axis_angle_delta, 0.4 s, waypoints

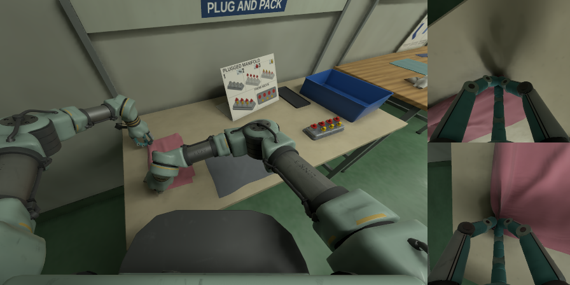R 385 235 22, 15 40 -90, -5 -91 -41, 1, tips 0 -13 147, 5 3 148, -6 3 149. L 621 348 22, 11 -1 -99, 90 43 9, 0, tips 0 5 147, 6 -4 146, -11 -6 147. Base. Head 0 48. Camera 106 3 602, 67 0 -75, 0 -100 0

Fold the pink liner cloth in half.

right position: 0.0 0.0 0.1; gripper: 3.4; thumb: 0.0 -1.3 -0.1; index: 1.8 1.0 -0.2; middle: -1.8 1.0 -0.3
left position: 0.0 0.0 0.0; gripper: 0.5; thumb: 0.0 -1.5 -0.9; index: -1.6 1.0 -1.1; middle: 2.0 1.1 -1.2
base: 0.0 0.0 0.0
